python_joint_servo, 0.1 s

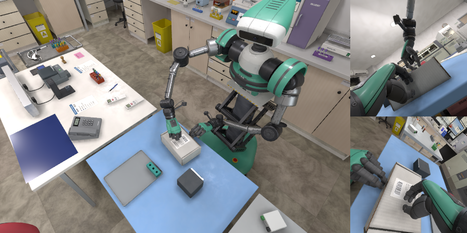R joints 88 29 -103 72 112 -45 -48, 558 -47 91, -1 -6 -100, 20 98 -6, 10, tips 15 33 124, 23 58 125, 6 59 125, -10 40 66, -22 39 60. L joints 25 20 -80 89 -78 -76 108, 457 -13 46, 85 0 -53, -53 -1 -85, 19, tips 15 -30 124, 24 -64 125, 7 -64 125, -10 -41 66, -21 -39 60. Torso joints 242. Base. Camera 949 535 1070, -36 -55 -75, -82 57 -2
right.servo_j([1.541, 0.504, -1.791, 1.262, 1.963, -0.791, -0.829])
right.gripper.move(0.010)
right.move_thumb(0.015, 0.033, 0.124)
right.move_index(0.023, 0.058, 0.125)
right.move_middle(0.006, 0.059, 0.125)
right.move_ring(-0.010, 0.040, 0.066)
right.move_little(-0.022, 0.039, 0.060)
left.servo_j([0.437, 0.346, -1.392, 1.560, -1.353, -1.327, 1.887])
left.gripper.move(0.019)
left.move_thumb(0.015, -0.030, 0.124)
left.move_index(0.024, -0.064, 0.125)
left.move_middle(0.007, -0.064, 0.125)
left.move_ring(-0.010, -0.041, 0.066)
left.move_little(-0.021, -0.039, 0.060)
torso.move(0.242)
base.move(0.000, 0.000, 0.000)

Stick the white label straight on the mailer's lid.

right.servo_j([1.569, 0.550, -1.850, 1.372, 1.942, -0.740, -0.767])
right.gripper.move(0.012)
right.move_thumb(0.015, 0.034, 0.124)
right.move_index(0.024, 0.062, 0.126)
right.move_middle(0.006, 0.061, 0.125)
right.move_little(-0.021, 0.039, 0.059)
left.move_thumb(0.016, -0.030, 0.124)
